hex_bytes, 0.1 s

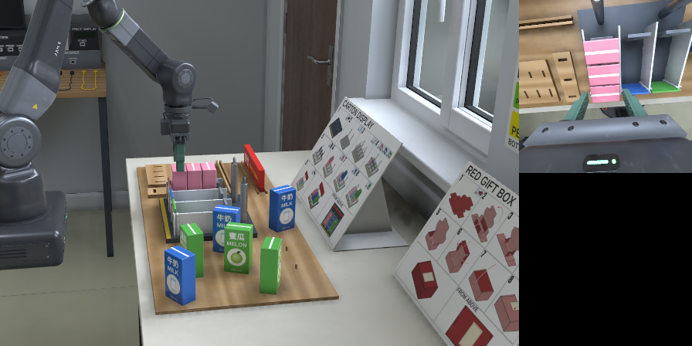R -192 630 1753, 0 100 0, 20 0 -98, 63. Base. Camera 1575, 1 35 94, 100 -2 0

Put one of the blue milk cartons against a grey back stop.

82C89C7A380080171C6C8800800800
